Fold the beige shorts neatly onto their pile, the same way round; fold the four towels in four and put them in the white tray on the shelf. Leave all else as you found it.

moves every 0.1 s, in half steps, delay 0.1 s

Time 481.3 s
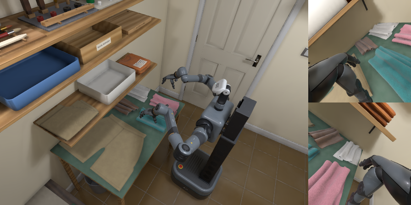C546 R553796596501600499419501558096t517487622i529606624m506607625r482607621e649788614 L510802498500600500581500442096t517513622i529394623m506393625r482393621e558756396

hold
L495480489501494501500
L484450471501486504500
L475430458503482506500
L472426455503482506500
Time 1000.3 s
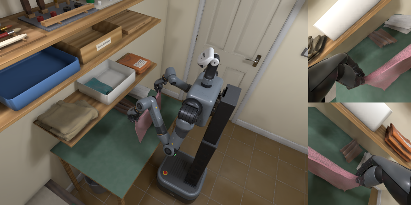C546 R529776550516598491414518548000t517545623i525559625m506560624r487553621e611780562 L484775470515599492586483452000t516464624i524448625m506449625r487452621e547783420

R499518501501500501500 L499520501501502501500
R497534503503500506500 L496538504503502503500
R491538505505500509500 L493540507505500506500
R485532511507500510500 L485534511505500509500
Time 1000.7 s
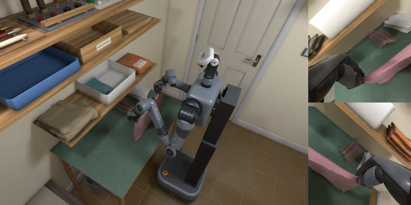C546 R529781551513599493414515549000t517545623i525559625m506560624r487553621e614780562 L484780471513599493586485451000t516464624i524448625m506449625r487452621e551784418

R475528515507500510500 L475528515505500511500
R468524519505500511500 L468524519507500510500
R464520520504500510500 L464520520507500510500
R464518520505500509500 L464518520505500509500
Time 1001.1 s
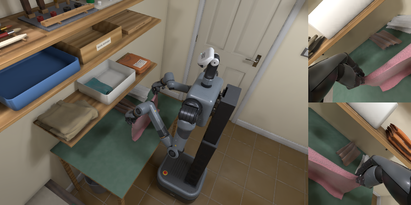C546 R523786554506600497413506549000t517545623i525559625m506560624r487553621e619779562 L478786475506600497587493450000t516464624i524448625m506449626r487452621e554784417

R464516520505500509500 L464516520505500509500
R465516521504500510500 L465516521505500509500
R467518520504500510500e498496510 L467518520504500510500
R468522519505500509500 L468522519504500510500
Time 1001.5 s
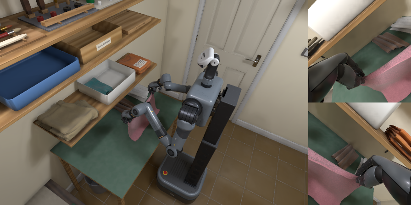C546 R515790559500600500413500549000t517545623i525559625m506560624r487553621e617779563 L470790479500600501587500450000t516464624i524448625m506449626r487452621e552784418

R468524519507500510500 L468524519507500510500
R468524519507500510500 L468526519507500510500
R471528516504500510500 L471528516505500509500
R473530515504500510500 L473528515505500509500
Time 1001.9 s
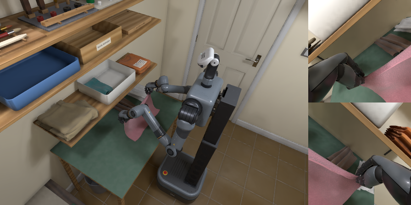C546 R507795563493600505413492549000t517545623i525559625m506560624r487553621e616778565 L463796483493600504586508450000t516464624i524448625m506449626r487452621e552784419

R475532515505500509500 L474530516507500510500
R475532515505500509500 L475532515507500510500
R477534513505500509500 L477536513505498509500
R478536512505500509500 L478538512505498509500
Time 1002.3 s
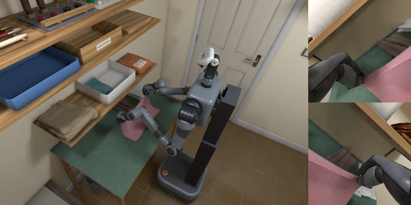C546 R502803566487599508414485549000t517546623i525559625m506560624r487553621e616779564 L457803486487599508586515451000t516464624i524448625m506449626r487452621e552784420

R481538512504500507500 L481538512504500507500
R483540511503500506500 L483538511503500506500
R484542509503500506500 L484540509503500506500
R487538507 L486538508
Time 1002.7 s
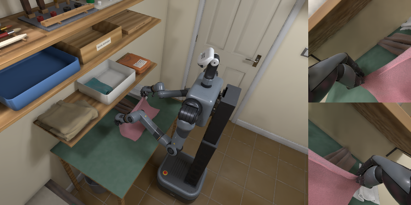C546 R497811569482598511415479548000t517546623i525559625m506560624r487553621e616779563 L452811489483598510585520452000t516464624i524448626m506449626r487452621e553785422

R493524504500500503500 L493524504
L499508501
hold
L500500500501500501500
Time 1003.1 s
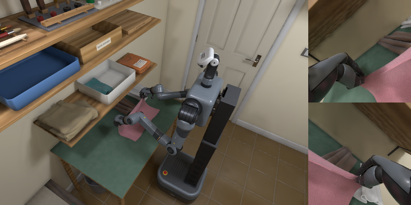C546 R496815569481598511415478548000t517546623i525559625m506560624r487553621e615780562 L451815490482598511585521452000t516464624i524448626m506449626r487452621e553785423

L500500500
hold
hold
hold
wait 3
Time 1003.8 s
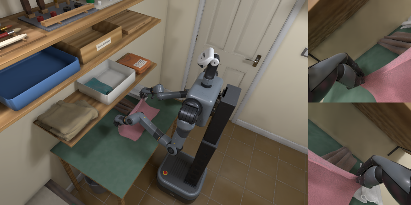C546 R496815569481598511415478548000t517546623i525559625m506560624r487553621e615780562 L451815490481598512585522452000t516464624i524448626m506449626r487452621e553785423

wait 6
R516504491499500496500 L515502489497500497500
R532508481496500493500e521498502 L530506480495500494500
R539510477495500491500 L538508476493500493500
R539512480495500491500 L538510476495500491500
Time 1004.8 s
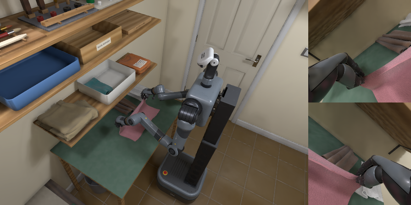C546 R500816567484598509415482549000t517546623i525559625m506560624r487553621e618780562 L455816487484598509585518451000t516464624i524448626m506449626r487452621e555785421

R538516479496500493500 L536514477496500493500
R535518479497500494500 L535518479496500493500
R536518480497500494500 L535520479
R536520480497500494500 L536520480497500494500
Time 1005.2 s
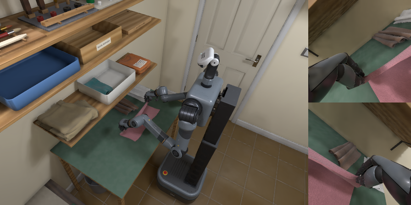C546 R508820562489599506414487549000t517546623i525559625m506560624r487553621e623780560 L463820482489599506586512451000t516464624i524448625m506449626r487452621e561785418

R535524481497500494500 L535524481497500494500
R530526483497500494500 L532526484496500496500
R530528483 L530528483497500497500
R529528484499500496500 L529528484499500496500
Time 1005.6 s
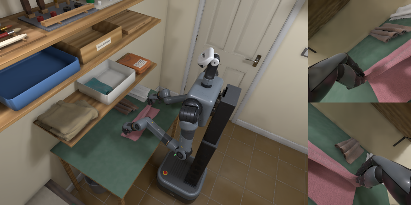C546 R516825558493600504413492549000t517546623i525559625m506560624r487553621e629780558 L471825478492600504587509451000t516464624i524448625m506449626r487452621e567784415

R519518491 L517518489
R506506497
hold
hold
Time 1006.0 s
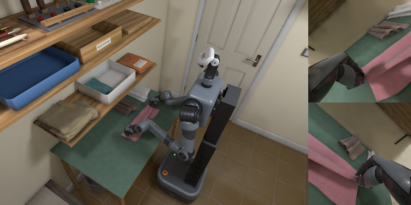C546 R519828556494600504413493549000t517546623i525559625m506560624r487553621e632780556 L474828476494600503587507451000t516464624i524448625m506449626r487452621e571783413

hold
hold
hold
hold
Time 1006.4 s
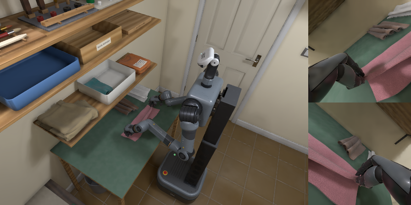C546 R519828556494600504413493549000t517546623i525559625m506560624r487553621e632780556 L474828476494600503587507451000t516464624i524448625m506449626r487452621e571783413

hold
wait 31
R510504499 L508506500
R520510501 L516510502499500499500
R524512502497500500500e522492506 L520512503e511498498
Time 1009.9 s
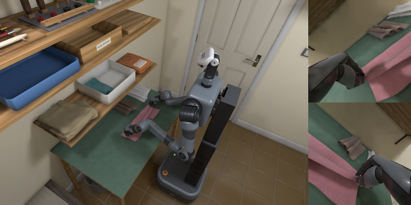C546 R519829556494600504413493549000t517546623i525559625m506560624r487553621e633780556 L474828477494600503587507451000t516464624i524448625m506449626r487452621e572783413

R523512501 L520514503e507496490
R521514499499498499500 L518516502499500499500e505494485
R521514499 L517516501e502496484
R520516498 L517516501e507496490
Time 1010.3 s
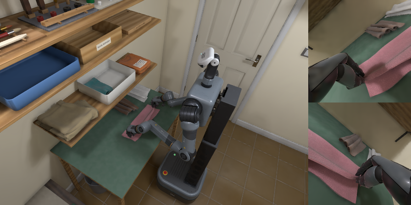C546 R524831556495600503413494549000t517546623i525559625m506560624r487553621e637778557 L478831477495600502587506451000t516464624i524448625m506449626r487452621e573783411

R518518499 L518516499e513498496
R518518499 L517516501e516498499
R517518501 L516518499
R511512500 L510512499
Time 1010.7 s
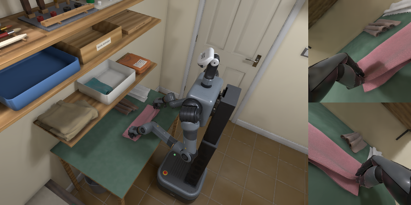C546 R529835556495600502413494549000t517546623i525559625m506560624r487553621e641778556 L482835477495600502587505451000t516464624i524448625m506449626r487452621e576782410

hold
R500500500 L500500500
hold
hold
hold
